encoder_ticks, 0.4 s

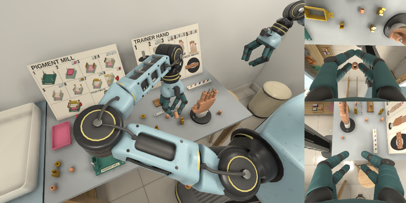R joints 91 80 -73 115 -59 87 -140, 404 -242 237, 1 50 -87, 100 -2 0, 26, tips 18 -21 131, 19 21 131, -19 21 131, -19 -21 131. L joints 113 56 -103 119 -61 99 -29, 339 200 191, -31 2 -95, -2 -100 -1, 0, tips 19 6 131, 19 -7 131, -19 -15 131, -19 14 131. Torso joints 668. Base. Camera 60 401 676, 57 -23 -79, -41 -91 -3
3078,2953,1212,3353,1373,3032,453,26,18,-21,131,19,21,131,-19,21,131,-19,-21,131,3331,2690,877,3403,1355,3173,1719,0,19,6,131,19,-7,131,-19,-15,131,-19,14,131,668,0,0,2048

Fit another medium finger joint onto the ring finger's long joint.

3078,2954,1213,3354,1374,3032,452,26,18,-21,131,19,21,131,-19,21,131,-19,-21,131,3358,2486,962,3378,1350,3165,1506,0,19,4,130,19,-3,129,-19,-9,129,-19,8,129,668,0,0,2048
